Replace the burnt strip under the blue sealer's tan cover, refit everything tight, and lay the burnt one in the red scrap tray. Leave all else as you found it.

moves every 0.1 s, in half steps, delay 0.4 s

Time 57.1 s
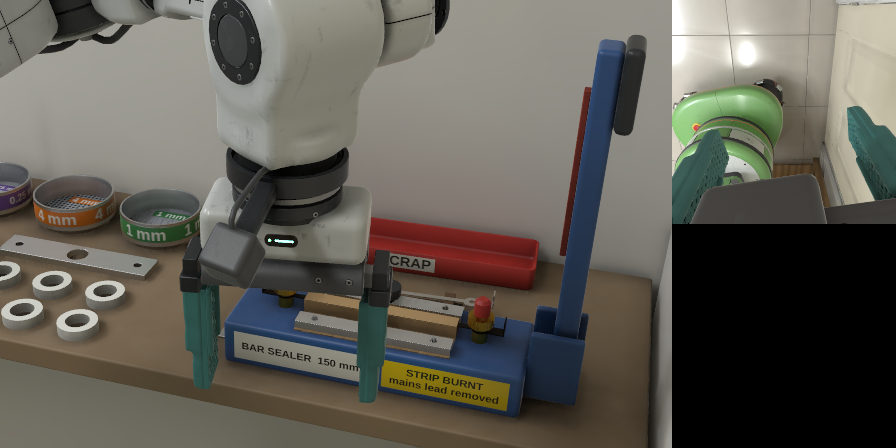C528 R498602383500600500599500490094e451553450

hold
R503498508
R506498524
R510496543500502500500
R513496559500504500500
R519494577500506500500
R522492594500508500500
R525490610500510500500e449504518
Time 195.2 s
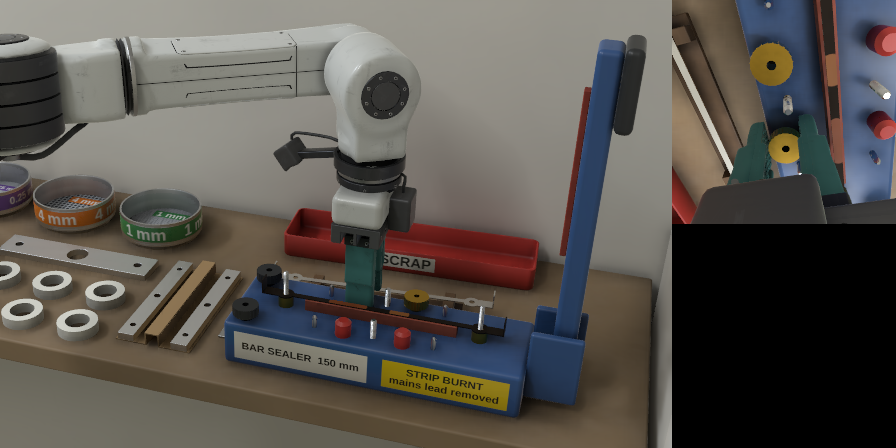C528 R514643474500600500473500404025e434583457

R500480498
R498460498500492500481
R486442499500458500500
R470438499500424500500e473470510
R453452496500406500500e455478512
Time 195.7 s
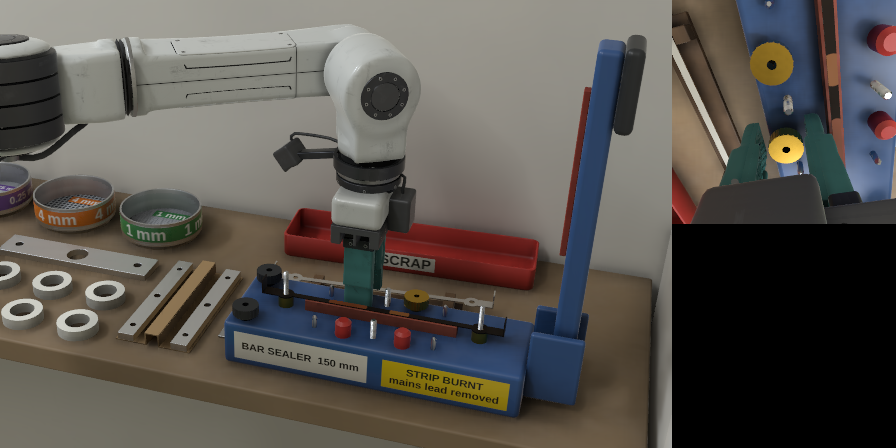C528 R514643474500600500473500404032e434583457

R443472495500398500500e445492511
R435488495498396500500
R433494494498396500500
R433504494500400500500
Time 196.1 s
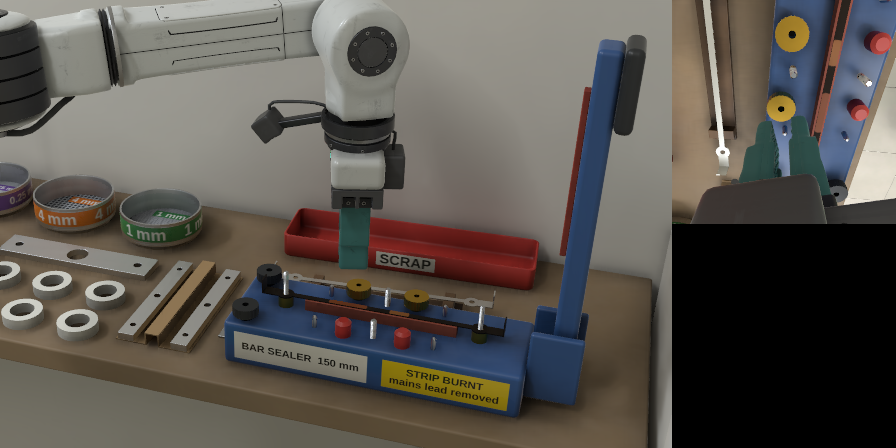C528 R510631474500600501510501400013e430578459

R437516493500408500500e440518499
R457532496498434500500
R480544498498462500500
R492544499500482500500
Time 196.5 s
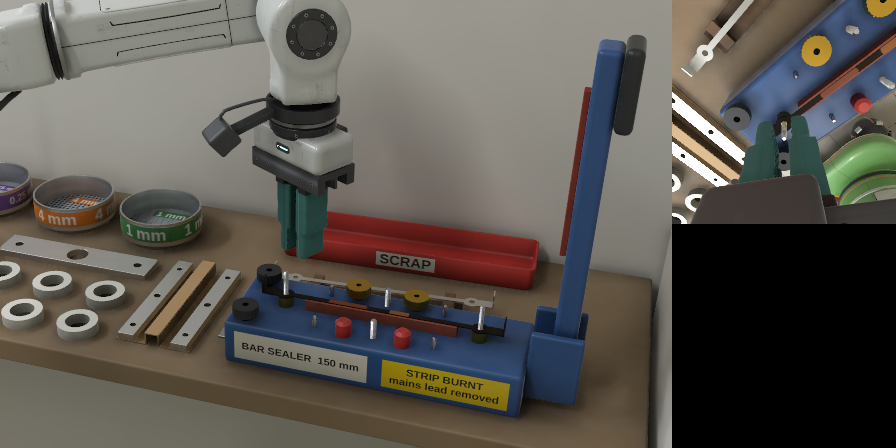C528 R497629473500600500575500434013e417578460

R498534498500494500487
R500520500
hold
hold
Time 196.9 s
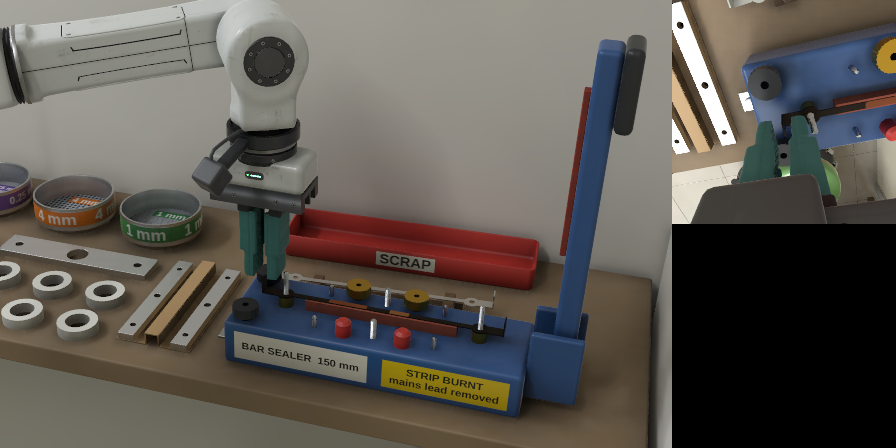C528 R489636472500600500596500471013e408584460

hold
hold
hold
hold
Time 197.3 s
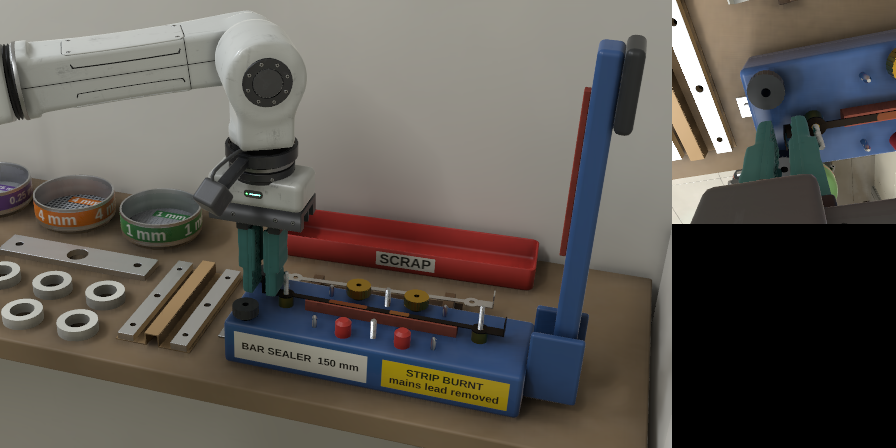C528 R489640472500600500596500472012e407587459

R500480500
R500460502
R503446508e504464506
R506444518502500500500
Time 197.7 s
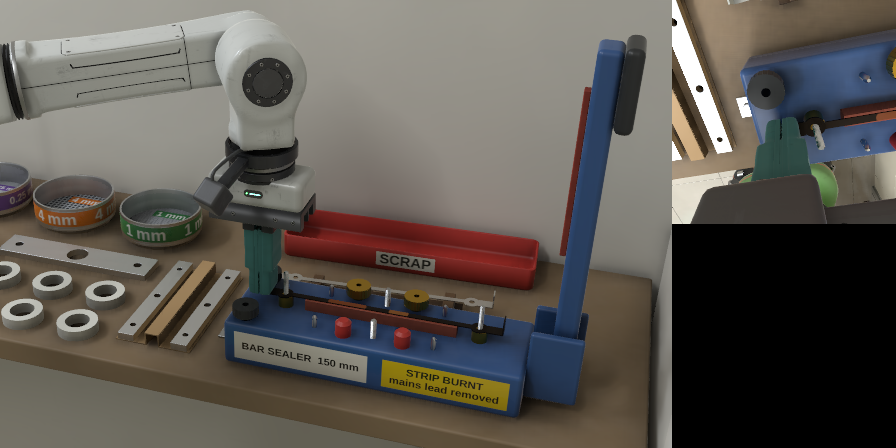C528 R489640472500600500596500472000e407587459

R510456549506498499500
R518478575508498499500
R524492594510498497500
R527496602512498497500e542478500
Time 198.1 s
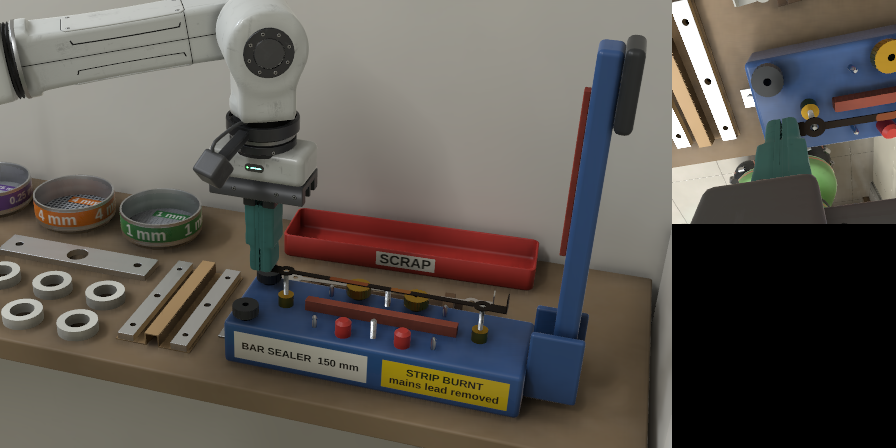C528 R489631473500600500596500472000e408583460

R525500606512498497500
R525504606514498497500
R525516604514498495500
R524530598514498495500
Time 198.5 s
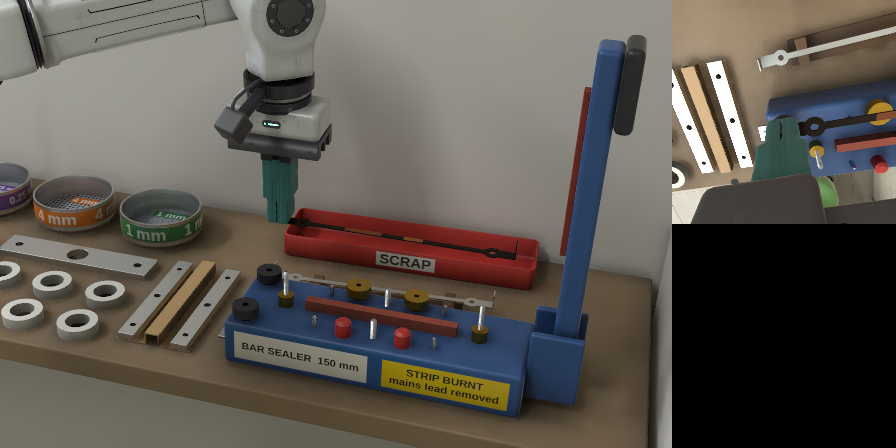C528 R493627489501600505596500473000e413578461

R519552579512498497500
R515566553510498497500
R508564527
R503548512504500500500
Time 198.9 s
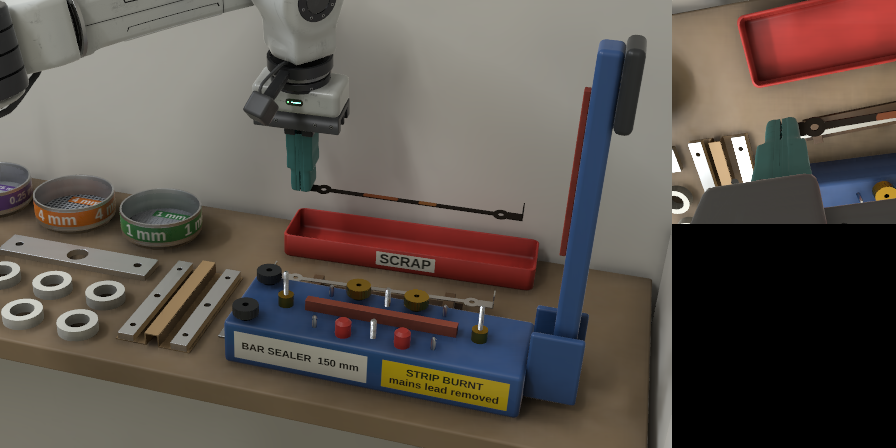C528 R498629511504599513597500475000e425575460

R502526502
hold
hold
hold
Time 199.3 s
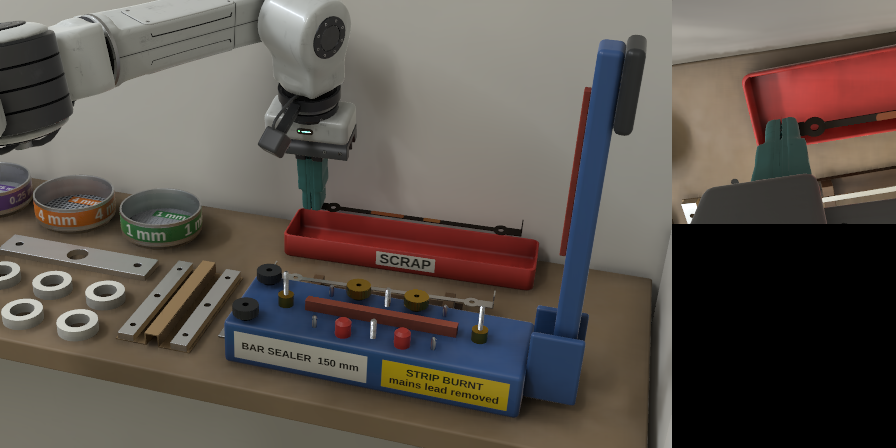C528 R501642521505598518597500476000e435580457

R502514498502498500500
R504530496
R504538496500498498500e504514498
R502538498
R500528500500500500500
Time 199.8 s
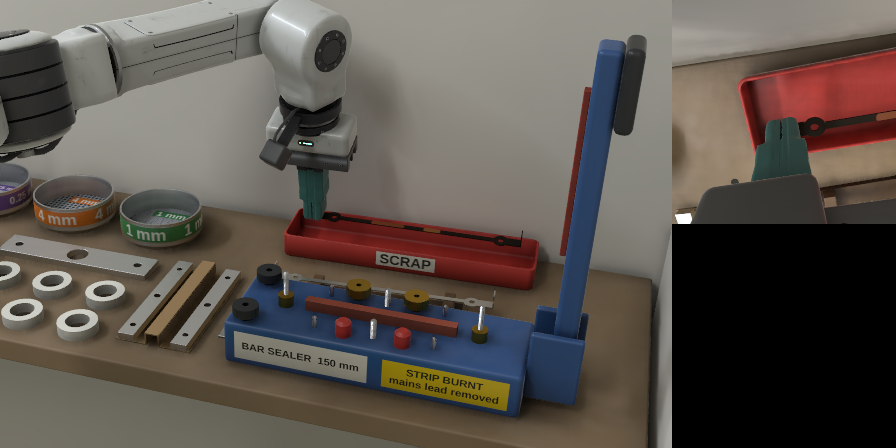C528 R501644521505598519597500476000e435582457

R500520498500500500513
R500508500500500500500
hold
hold
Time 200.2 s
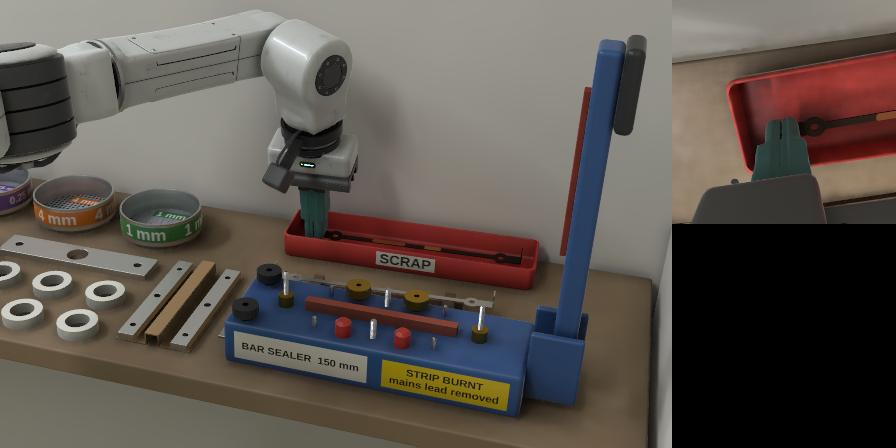C528 R502651521505598520597500477000e436585456

hold
hold
hold
hold
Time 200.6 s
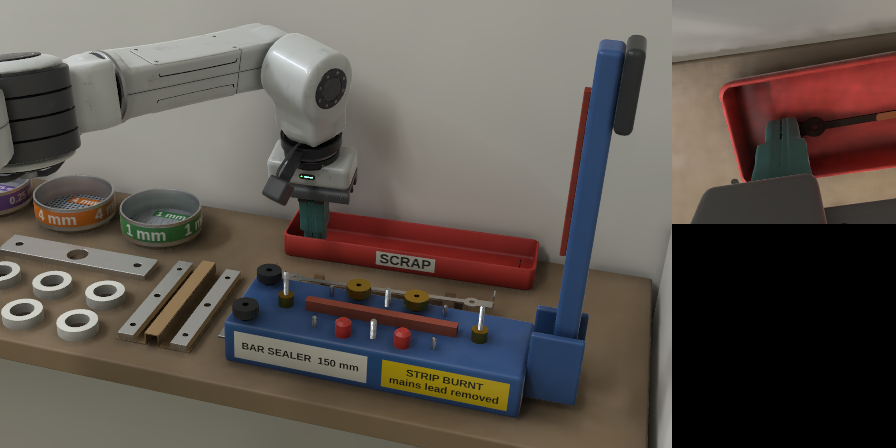C528 R502654521505598519597500477001e437586456

R500478498
R500454498
R498426494496500500500
R493410487490500503500
R483410465486498503500
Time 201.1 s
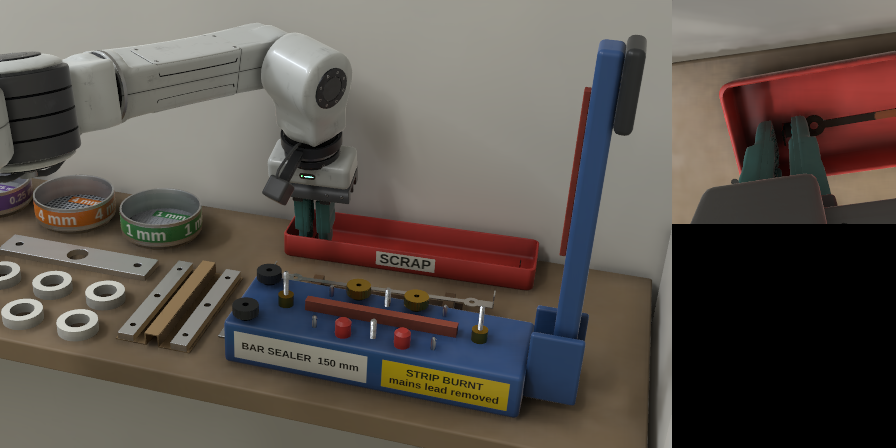C528 R502654521505598519597500477013e437586456

R473428444484498503500e453466514
R459458423482500504500
R454486412482500506500
R462514425484498503500
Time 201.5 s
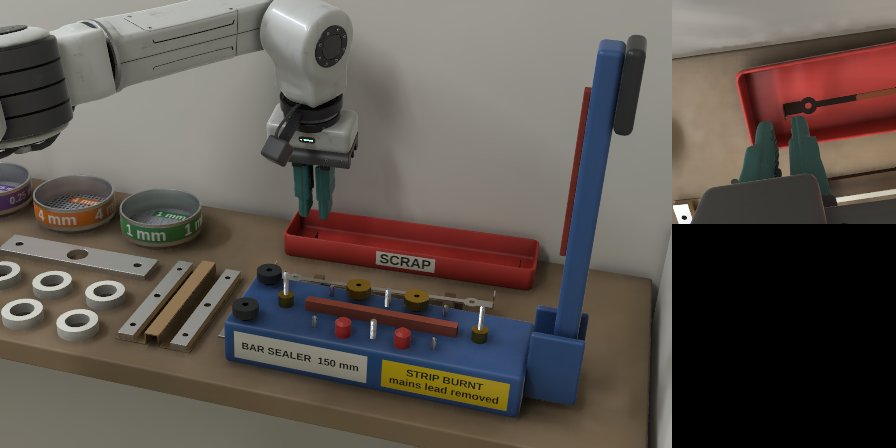C528 R501640519504599516597500477013e435579457

R475532446488498503500
R488544471
R495542488
R500528498
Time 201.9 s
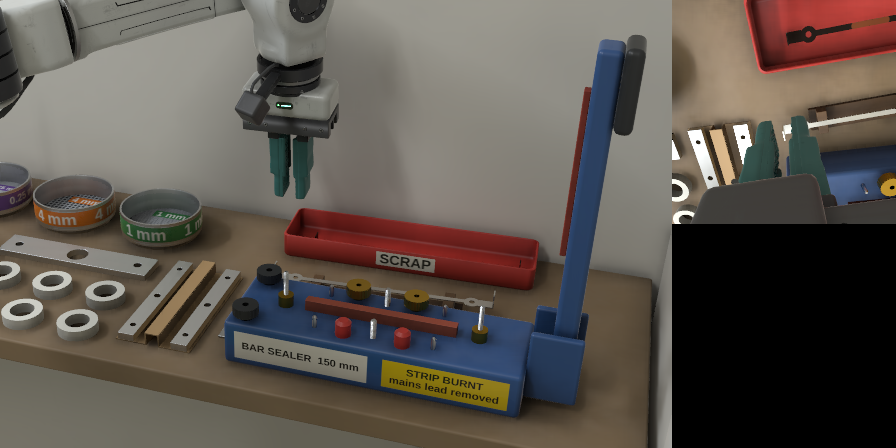C528 R493630505501600505597500478013e422576460

hold
R500500500
hold
hold
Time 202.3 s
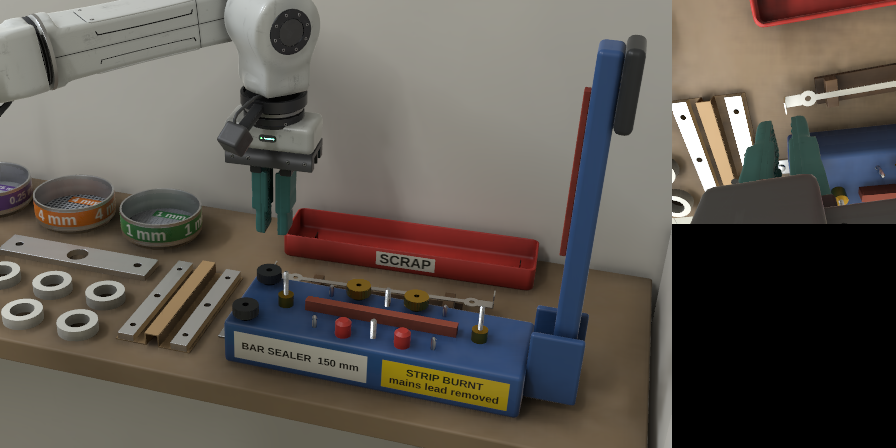C528 R490637497500600500598500479013e417582460

R502512498
R502526498
R500540500e498514496
R500544500
R500540500
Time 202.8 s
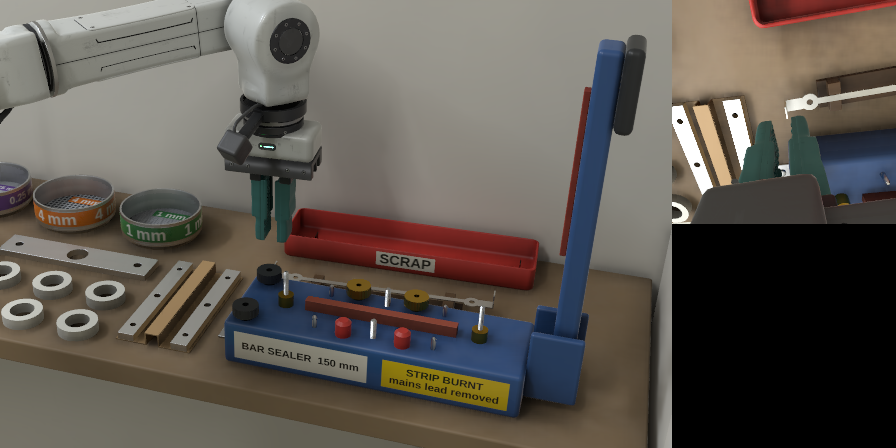C528 R490639498500600500598500479013e417583460

R500530498
R500516500
hold
hold
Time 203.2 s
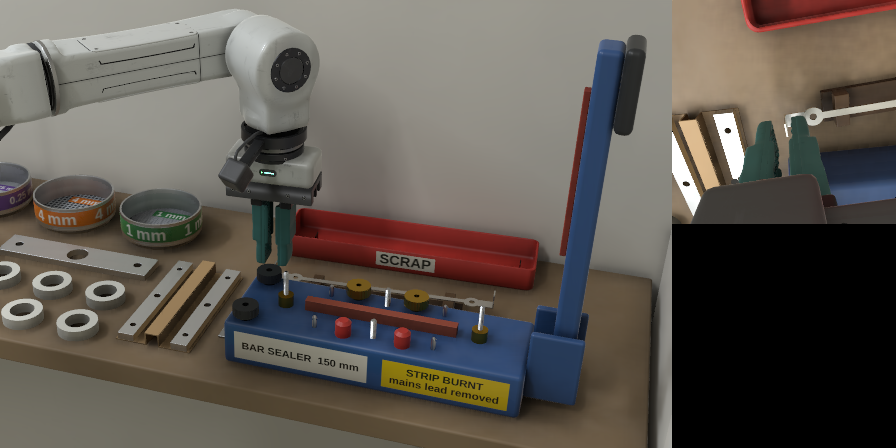C528 R490647497500600500598500479013e417586459

R500498498500500500487
hold
hold
hold
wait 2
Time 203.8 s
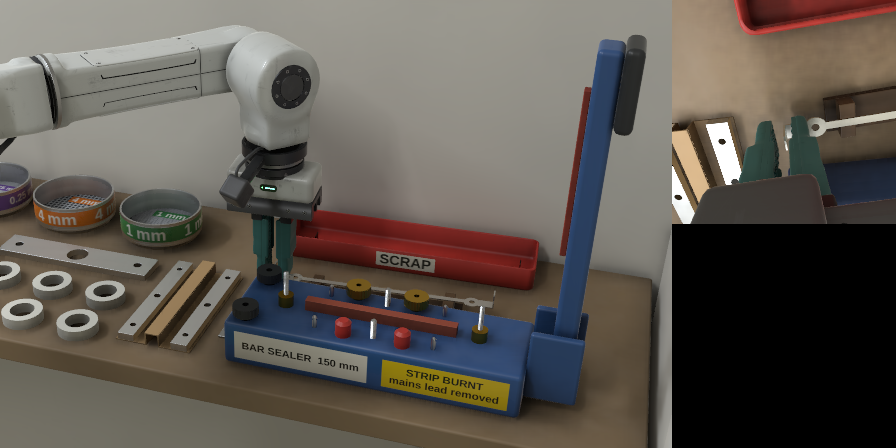C528 R490651497500600500598500479013e417589459

hold
hold
R500482500
R500460500
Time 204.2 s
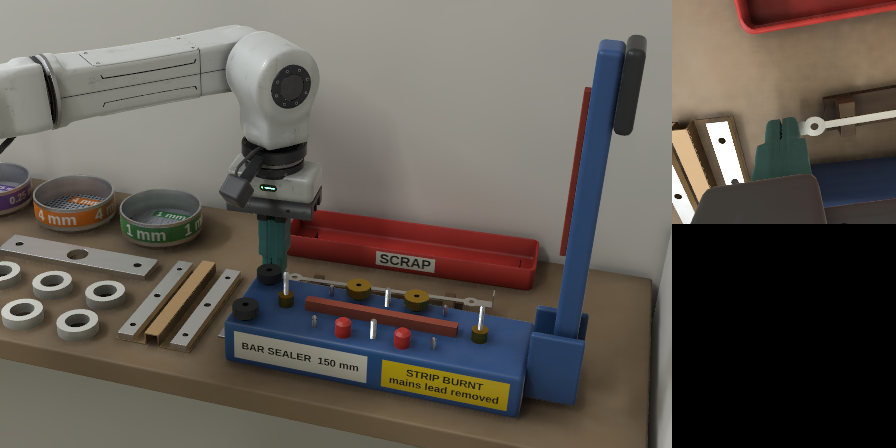C528 R490651497500600500598500479000e417589459

R500434498500502500500
R499418490500504500500
R498416472500504500500e485456507
R498424454500504500500e478460506
R496448432500504500500e470480503
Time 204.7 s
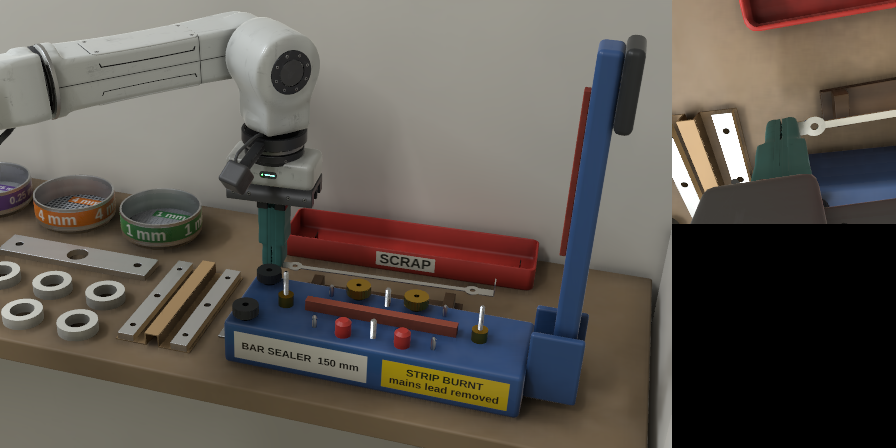C528 R490645497500600500598500478000e417587459

R497474416498506500500e472498500
R495496416
R496510426498504500500
R498524450
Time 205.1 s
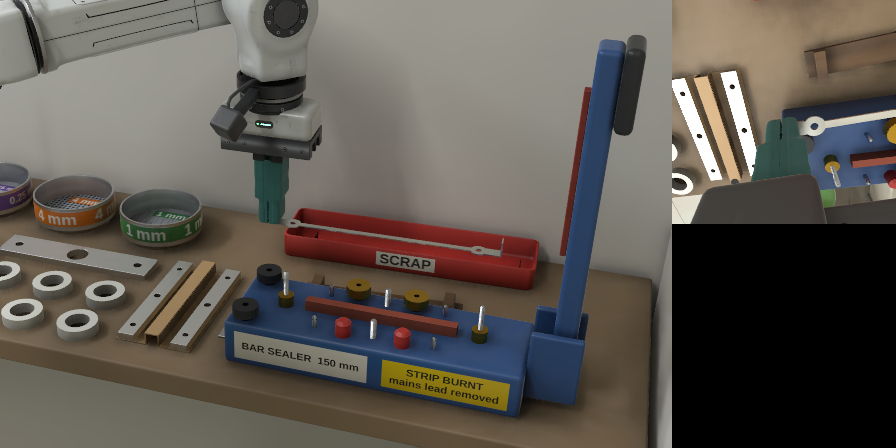C528 R490629490500600501597500475000e414579460

R500530476
R499520492
hold
hold
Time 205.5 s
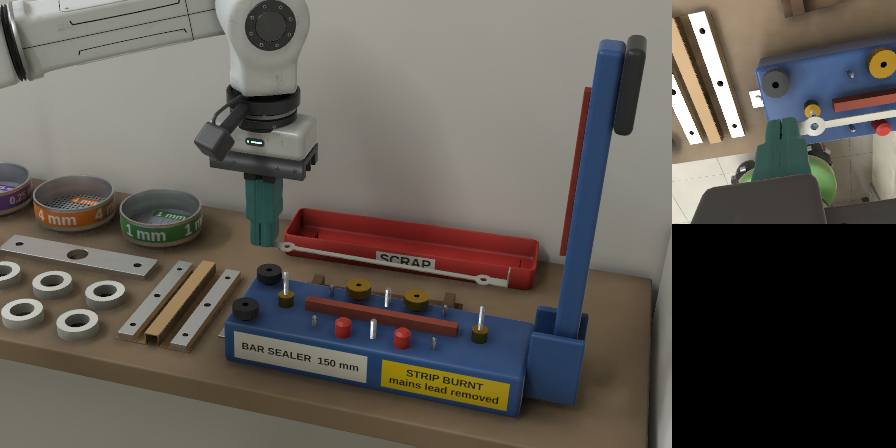C528 R489628474500600500596500472000e408580460

hold
R502500500
R502502498
R500504498
R500508500
R500510500
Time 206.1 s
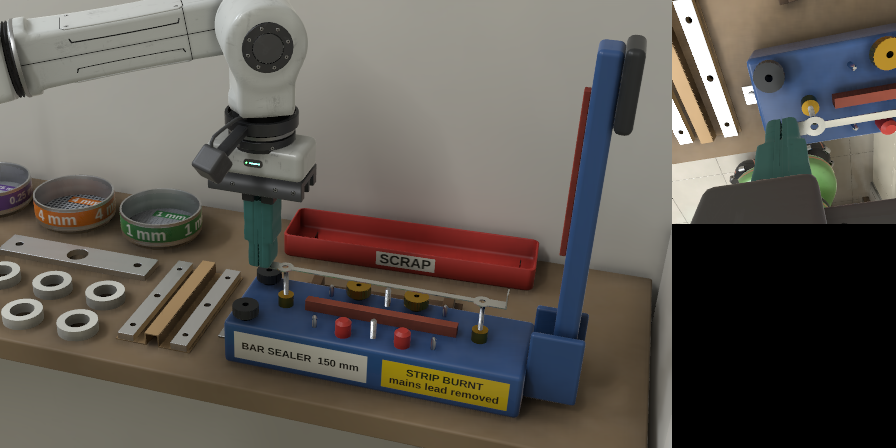C528 R489632472500600500596500472000e408583460

R500510500
R500508500
R500508500
R500510500
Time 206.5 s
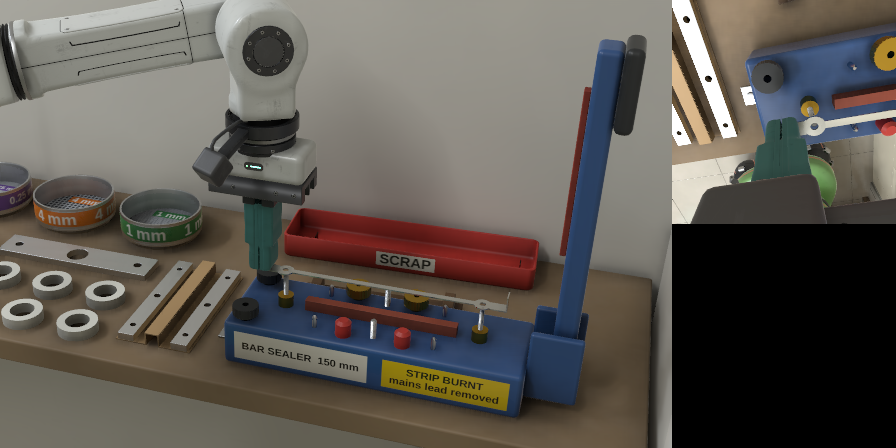C528 R489633472500600500596500472000e408584460

R500510500
R500510500
R500508500
R500508500
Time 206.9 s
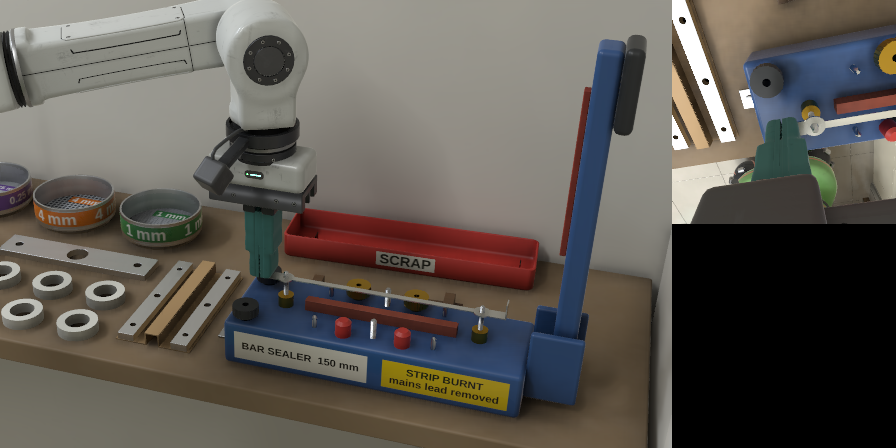C528 R489635472500600500596500472000e408585460

R500508498
R500510498
R500510500
R500506500
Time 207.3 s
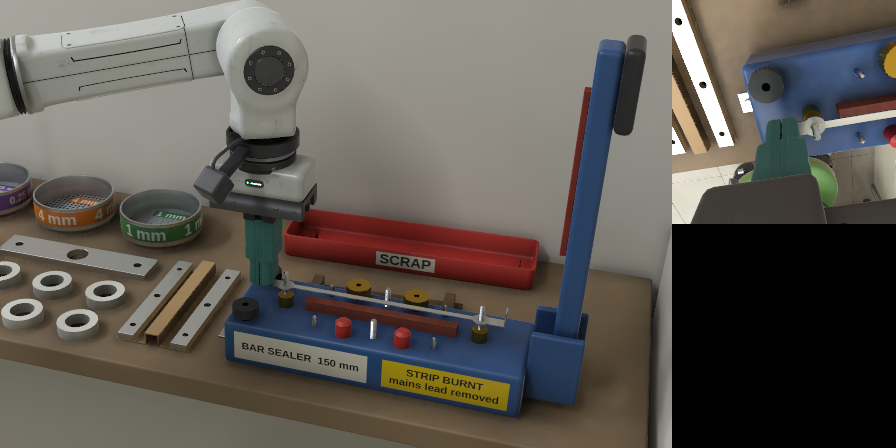C528 R489637472500600500596500472000e408586459

R500502500
hold
hold
R500502500502500500513
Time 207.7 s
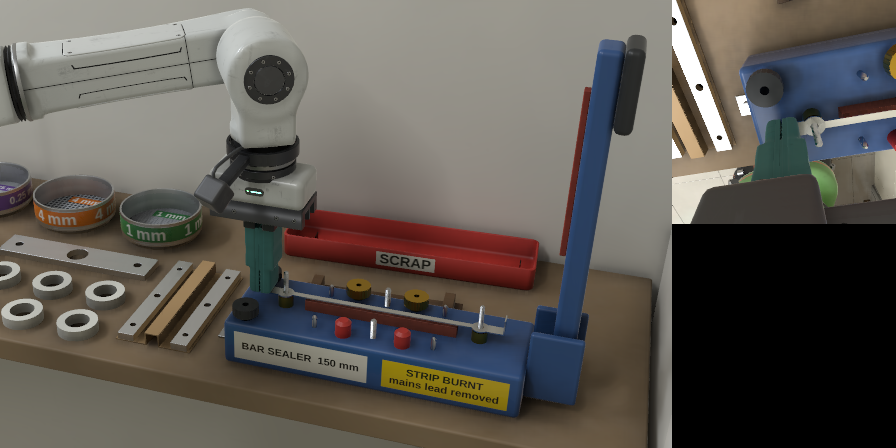C528 R489639472500600500596500472000e408588459

hold
R500502500500500500500
hold
hold
hold
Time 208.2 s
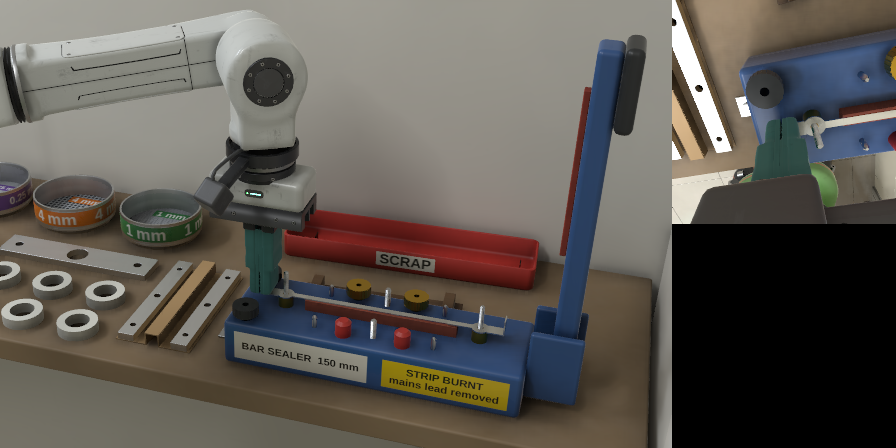C528 R489639472500600500596500472000e407588459

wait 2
R500478500e500478504
R502456500500504500500e504470506
R510446501500520500500e510468505
R524452502500544500519e522470504
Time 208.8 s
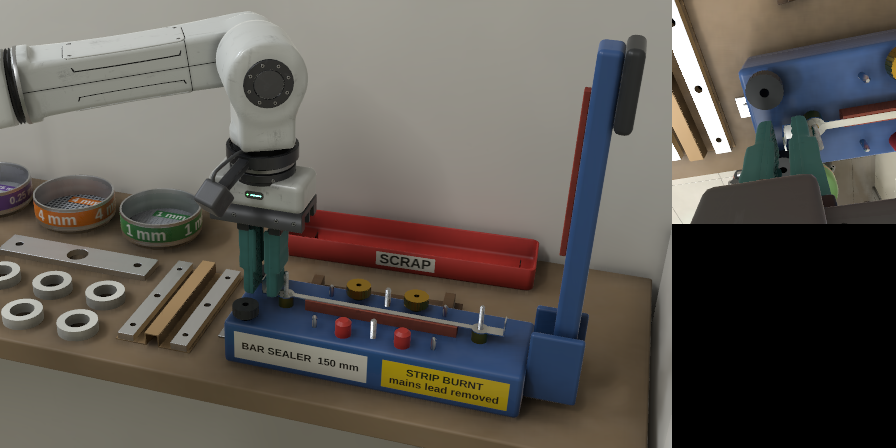C528 R489640472500600500596500472013e407588459

R544466502500574500500e545468504
R563486505500596500500e560476501
R569496504500606500500e570482498
R567500504500610500500e568486494
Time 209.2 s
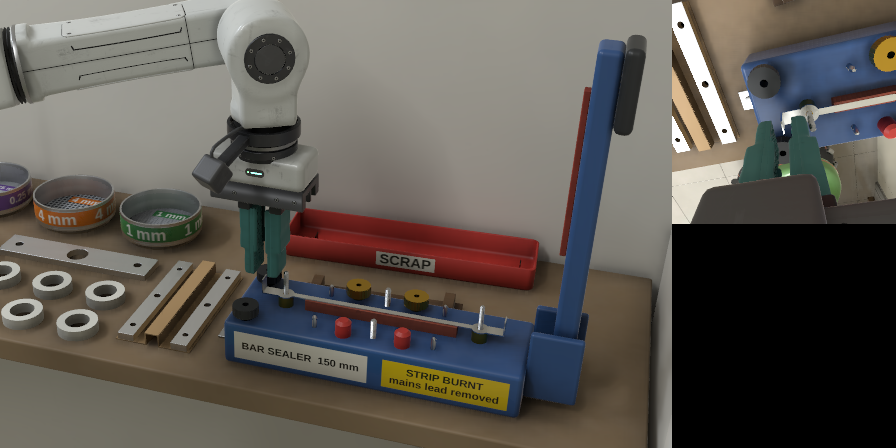C528 R490633472500600500594500466013e408583460

R565510507502610500500
R563520507502604500500
R544534502500584500500
R524536500500560500500
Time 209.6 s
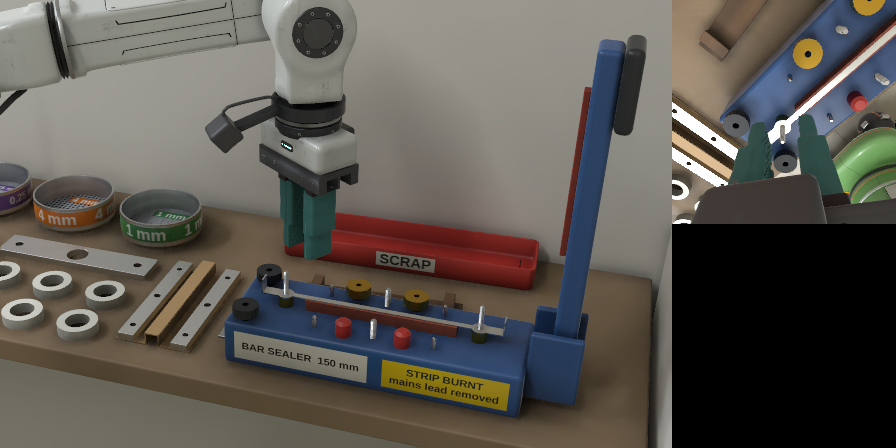C528 R501628473500600500555500417028e420578460

R508524501500532498500
hold
hold
hold
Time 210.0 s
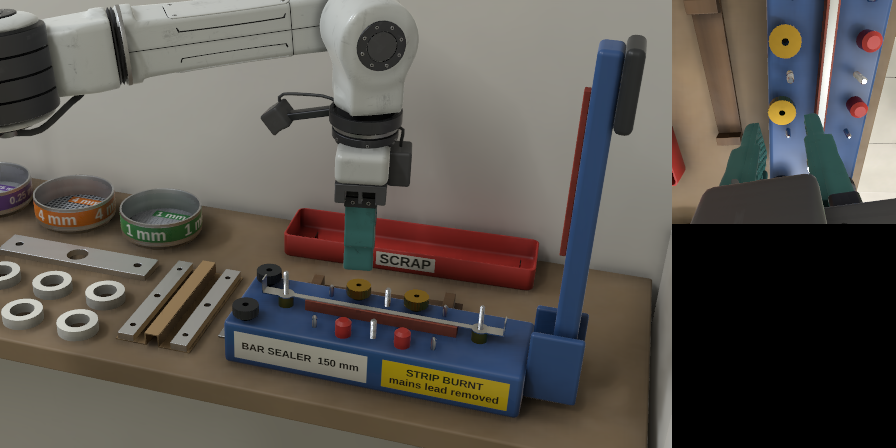C528 R514632474499600500486499401032e433578458

R500514498
R500528498502500500500e502508500
R500536498e502510500
R500530500
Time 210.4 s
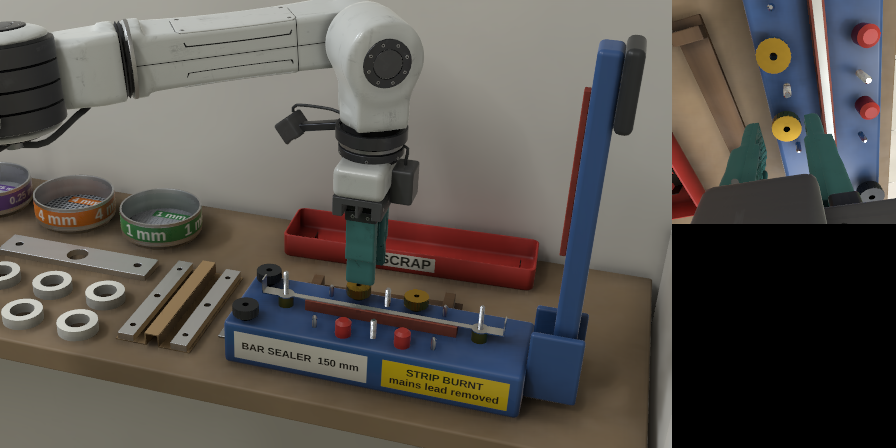C528 R515636474500600499472499404032e434580457

R500518500
R500504500
hold
R500500500500500500468
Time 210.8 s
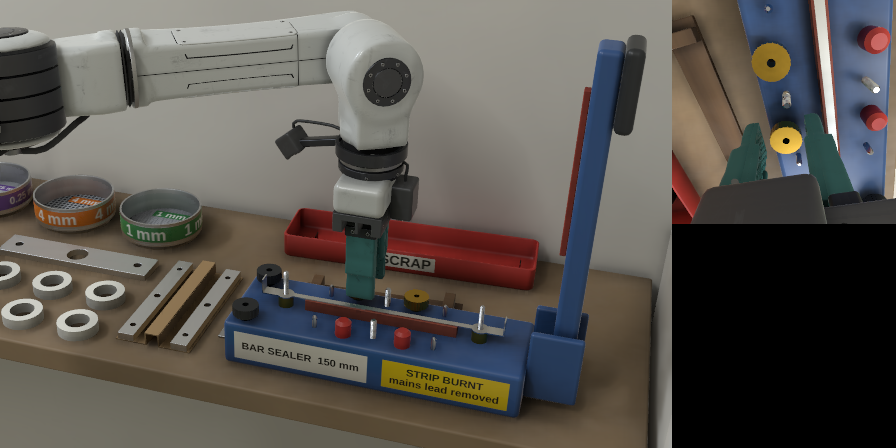C528 R515640474500600500472500404032e434581457

hold
hold
hold
hold
hold
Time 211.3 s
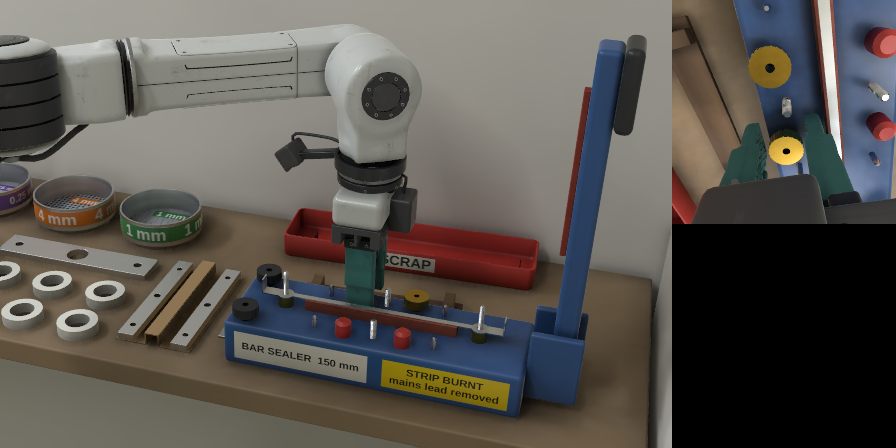C528 R515643474500600500472500404032e434583457

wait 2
R500480500
R498460500500494500500
R492442499500474500500
R480436496500448500500
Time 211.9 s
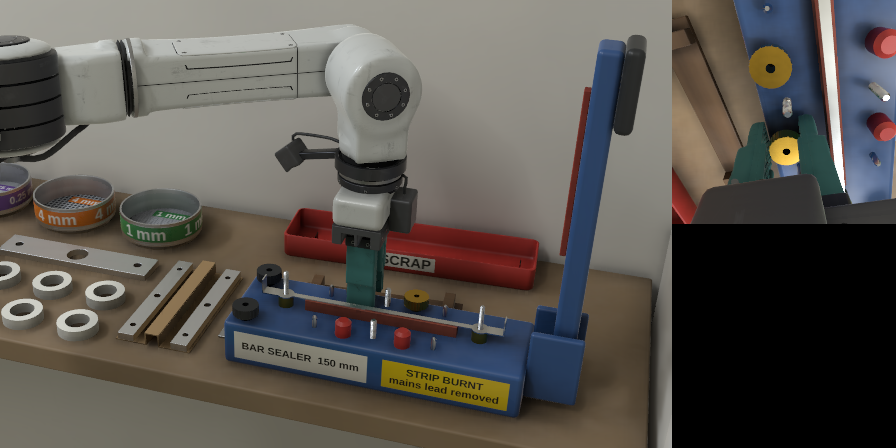C528 R515643474500600500472500404024e434583457

R457446494500426500500e461474511
R437466493498414500500
R429490492498414500500
R431506490498422500500
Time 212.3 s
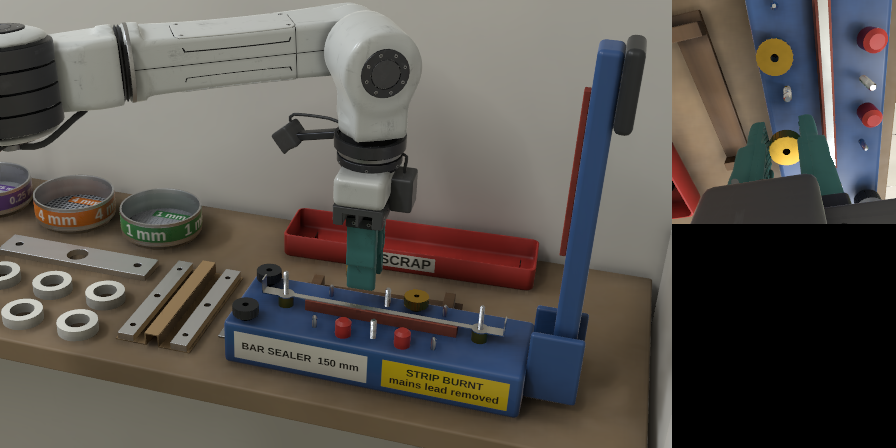C528 R514636474500600500480500402024e433580458

R451518492498444502500
R476522496498468502500
R492516499
R498506500500496500500
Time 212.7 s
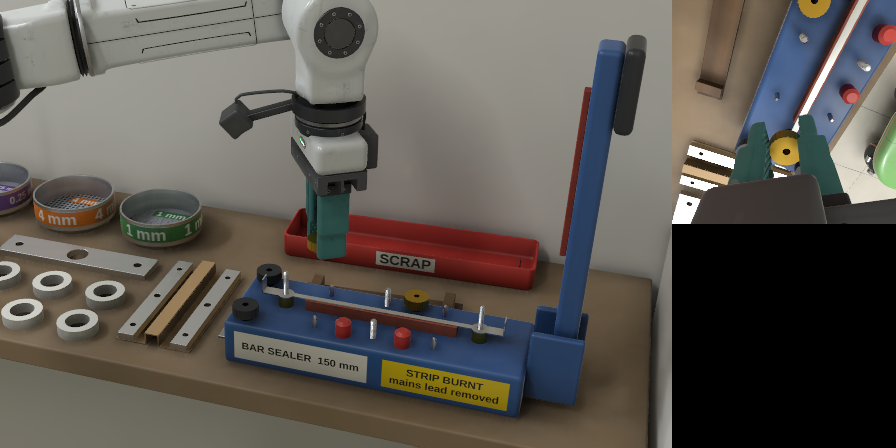C528 R503628473501600500537500407024e421578460

R500500500e496494500
hold
hold
hold
